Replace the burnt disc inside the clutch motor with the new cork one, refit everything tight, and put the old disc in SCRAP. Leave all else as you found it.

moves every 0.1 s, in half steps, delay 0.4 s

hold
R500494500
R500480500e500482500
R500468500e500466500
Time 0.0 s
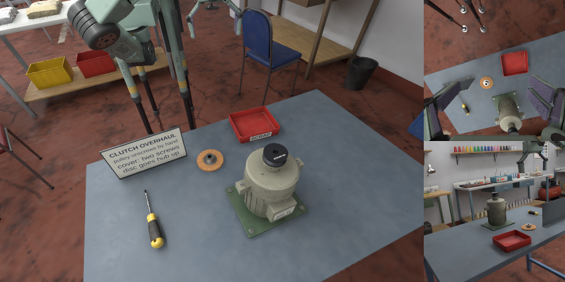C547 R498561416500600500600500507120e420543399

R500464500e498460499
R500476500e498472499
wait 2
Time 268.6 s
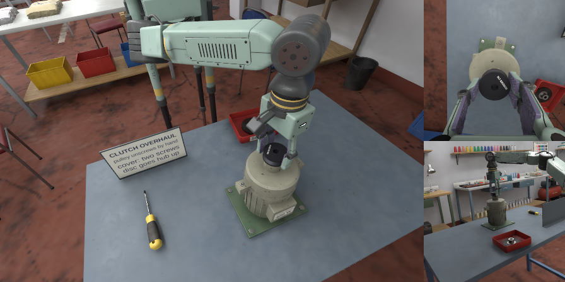C547 R530595327500600500456500590054e458549381

hold
hold
R501500502500496500510
R501500502500492500507
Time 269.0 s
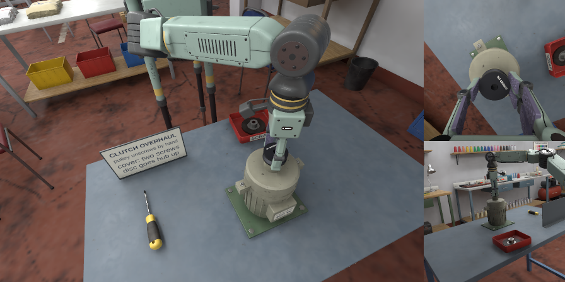C547 R530596328500600500516500599054e458546382

R501500502500486500500
R500500500500474500500
R499500498500438500500
R499500498500404500500
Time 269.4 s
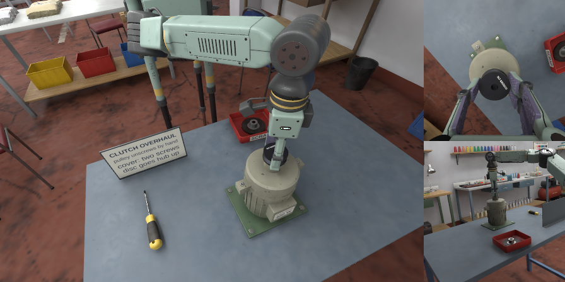C547 R530596328500600500519500598055e458546382

R499500498500388500500
R500500500500384500500
R500500500500382500500
R500502500500382500500
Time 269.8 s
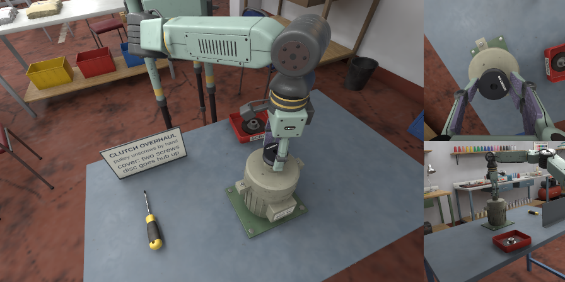C547 R530595328500600500496500600062e458547382

R500500500500384500500
R500500500500386500500
R500500500499384498500
R500500500500384500500
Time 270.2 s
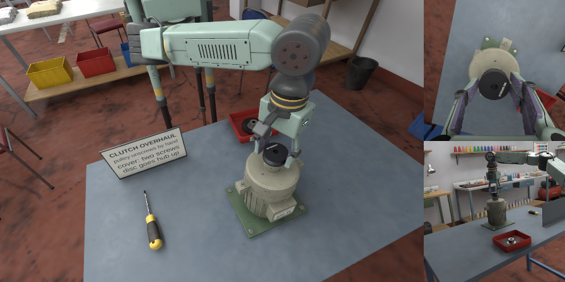C547 R530595328500600500424500565061e458551380

R500500500500382500500
R503500500500386500500
R500500500500384500500
R500502500500386500500
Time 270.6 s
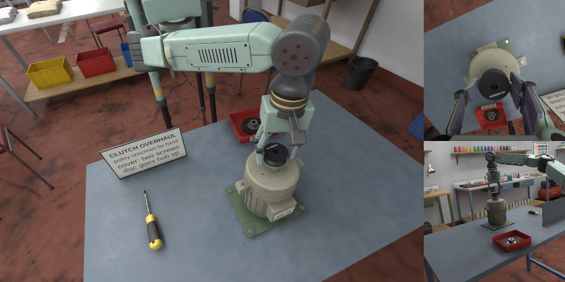C547 R530595328500600500401500488061e458554379

R500500500500384500500
R500500500500382500500
R501500502500384500500
R500502500500384500500
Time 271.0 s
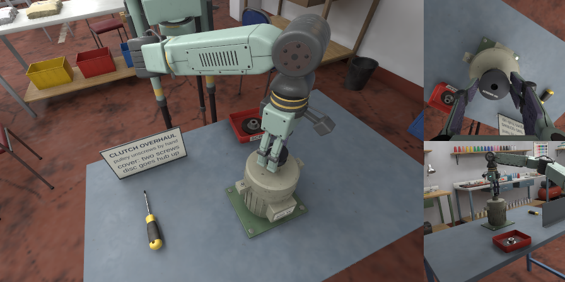C547 R530595328500600500442500418061e458557377

R500500500500386500500
R500500500500382500500
R500500500500384500500
R500500500500382500500e497496503
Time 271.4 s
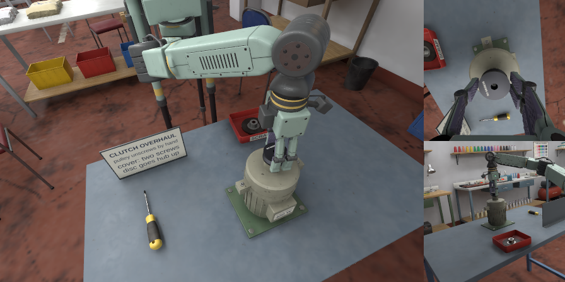C547 R530595328500600500522500403061e458559377

R500500500500386500500
R500498500500382500500
R500500500500382500500
R500502500500392500496
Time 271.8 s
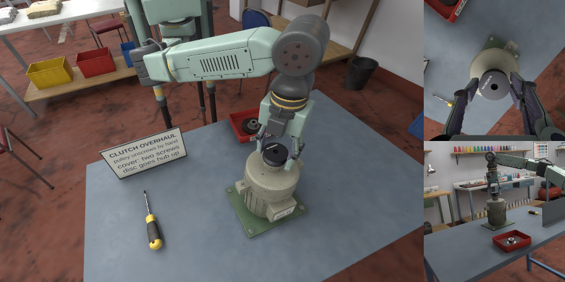C547 R530596328500600500587500451061e458561376

R500500500500420500500
R500500500500452500489
R500500500500476500500
hold
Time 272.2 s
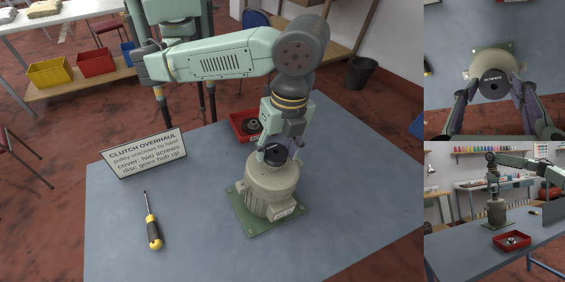C547 R530595328500600500595500531061e458561376

R500500500500508500500
R500500500500530500494
R500500500500566500500
R500500500500598500500
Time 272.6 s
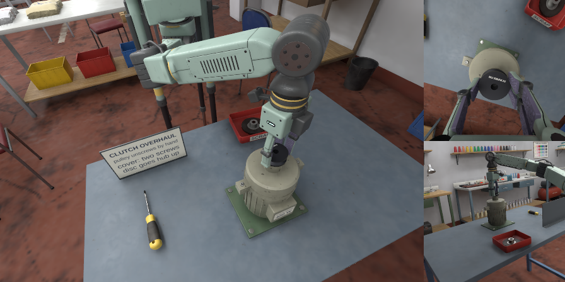C547 R530595328500600500574500567054e459562376

R500500500500612500500
R500500500500614500500
R500500500500616500500
R500500500500616500500
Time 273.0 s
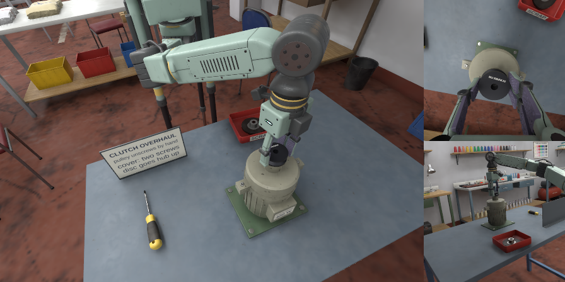C547 R530595328500600500587500549054e458562376

R500500500500618500500
R500500500500614500500
R500500500500614500500
R500500500500618500500
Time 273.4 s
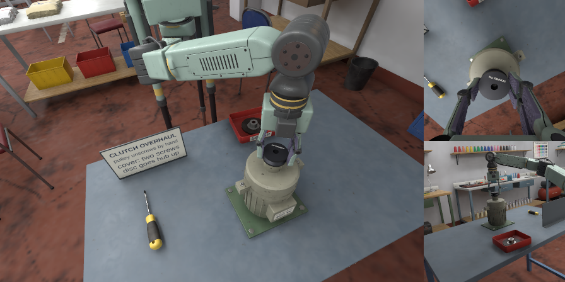C547 R530596328500600500596500471054e458560376

R500500500500616500500
R500500500500616500500
R500500500500616500500
R500500500500614500500
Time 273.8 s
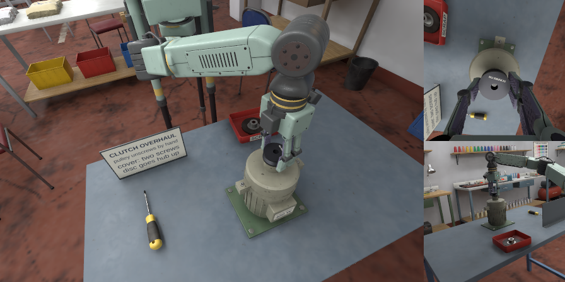C547 R530596328500600500542500409054e458557377

R500500500500618500500
R500500500500616500500
R500500500500618500500
R500500500502616499500
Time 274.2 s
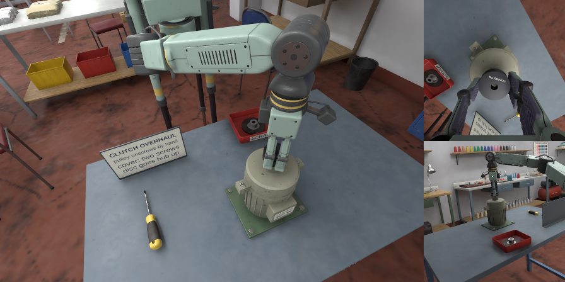C547 R530596328500600500462500408054e458555378

R500500500502616499500
R500500500500614500500e500494503
R500500500500616500500
R500500500500616500500
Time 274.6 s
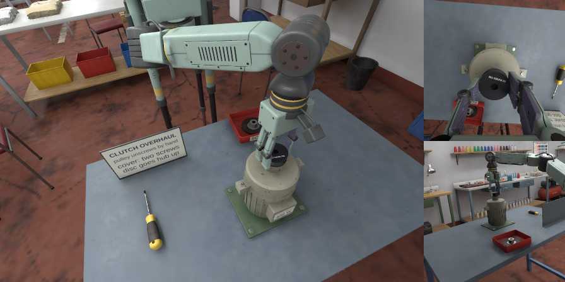C547 R530596328500600500406500467054e458551380

R500500500500618500500e499504498
R500500500500614500500
R500500500502616499500
R500500500500612500500
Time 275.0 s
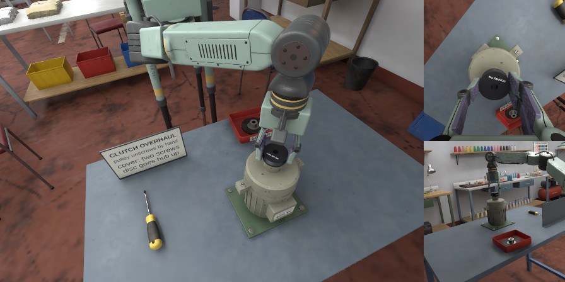C547 R530596328500600500412500547054e458549380

R500500500500584500500
R500500500500552500500
R500500500500524500500
R500500500500508500500
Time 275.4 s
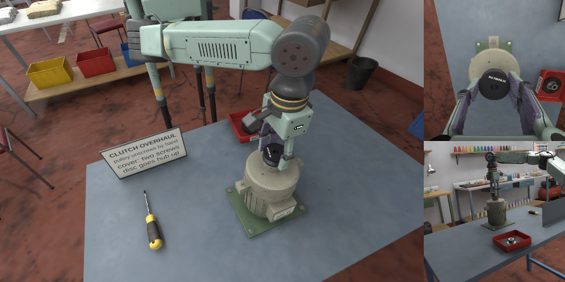C547 R530596328500600500476500597054e458548381

hold
hold
R500500500500496500510
R500500500500492500508
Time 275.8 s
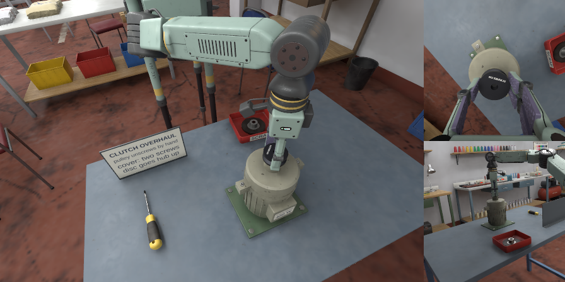C547 R530596328500600500519500598054e458546382

R500500500500476500500
R500500500500456500500
R500500500500426500500
R500502500500400500500
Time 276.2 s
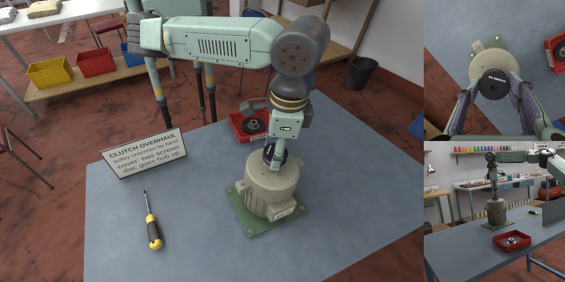C547 R530596328500600500519500598056e458546382

R500502500500388500500
R500500500500384500500
R500500500500386500500
R500500500500384500500
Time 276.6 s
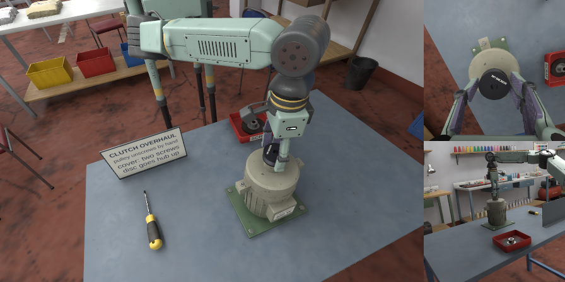C547 R530596328500600500487500599062e458548381

R500500500500382500500
R500500500500384500500
R500500500500386500500
R500500500500386500500
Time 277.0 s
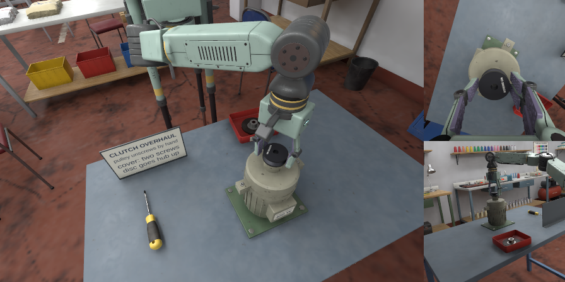C547 R530596328500600500419500559062e458551380

R500500500499384498500
R500500500499384498500
R500502500500386500500
R500500500500386500500
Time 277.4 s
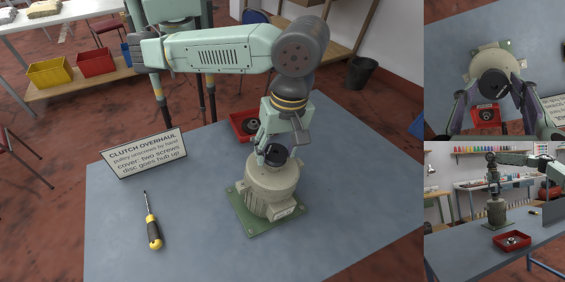C547 R530596328500600500402500479062e458555378

R500500500500384500500
R500500500500388500496
R500500500500410500500
R500500500500436500484
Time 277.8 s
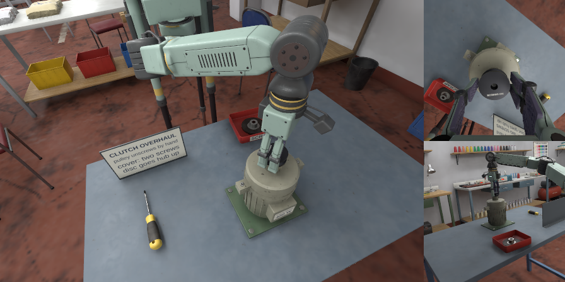C547 R530596328500600500450500414062e457557377

R500500500500462500500
hold
R501500502500508500500
R501500502500528500500
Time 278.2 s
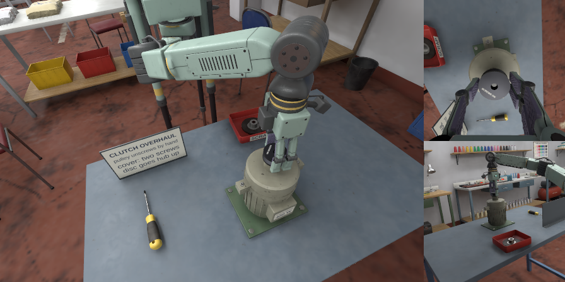C547 R530596328500600500523500403058e458559376

R501500502500564500500
R500500500500596500500
R500500500500614500500
R500500500500616500500e503494500
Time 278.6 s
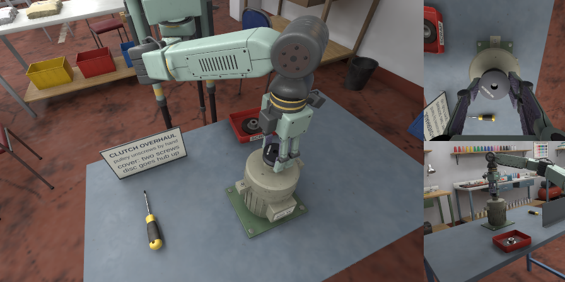C547 R530596328500600500536500407054e458560376

R502500499500614500500
R502500499500618500500
R502500499500618500500
R502500499500618500500
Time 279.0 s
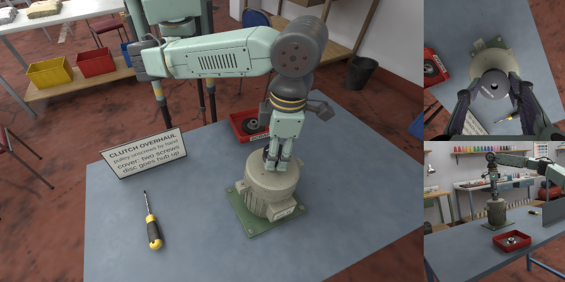C547 R530596328500600500477500403054e457558377

R502500499500614500500
R502500499500610500500
R500500500500586500500
R500500500500554500500
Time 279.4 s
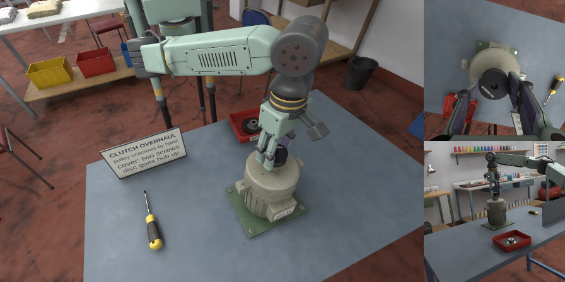C547 R530596328500600500412500452054e457556378

R500500500500542500500
R499500498500538500500
R499500498500524500500
hold
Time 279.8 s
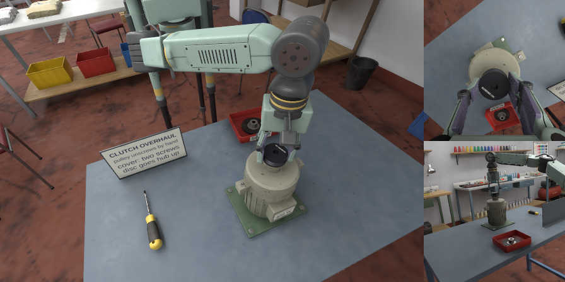C547 R530596328500600500402500521054e457554379

hold
R500500500500504500512
R500498500
hold
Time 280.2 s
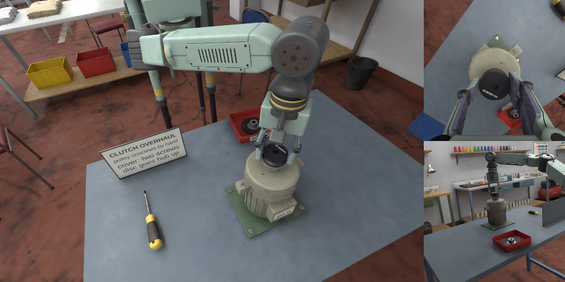C547 R530596328500600500409500542055e457553379

hold
hold
hold
hold
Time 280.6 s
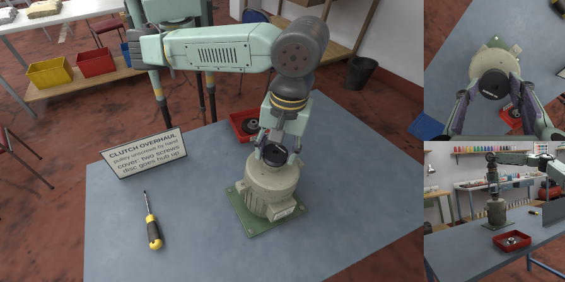C547 R530596328500600500410500543060e457553379

R500486500
R498468501500500500503
R496448508500500500503
R491438520500500500510
R476436549
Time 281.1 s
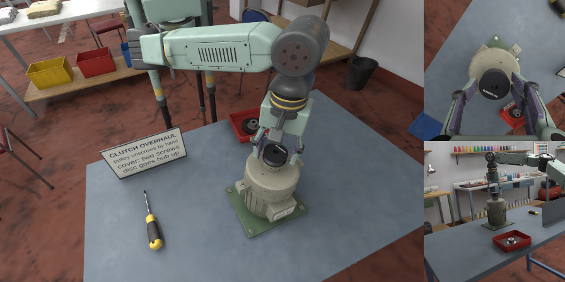C547 R530596328500600500410500544067e458552379

R459440579501500502517
R452452592
R456462588502500499510e430482525
R467474569e447496515
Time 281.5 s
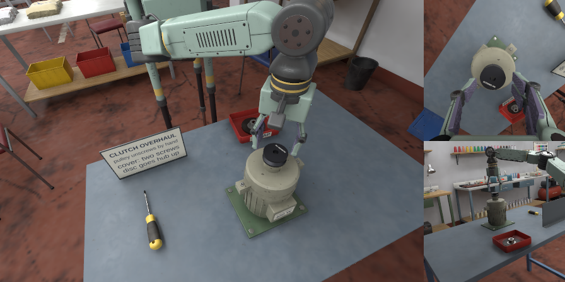C547 R529586329500600500410500544070e458548381

R479484544503500500500
R489494522
hold
hold
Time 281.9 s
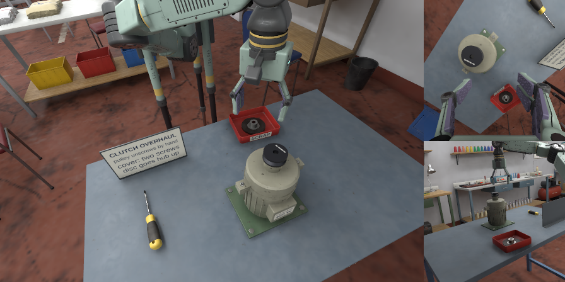C547 R520576346500600499410501544090e444541387

hold
hold
hold
hold
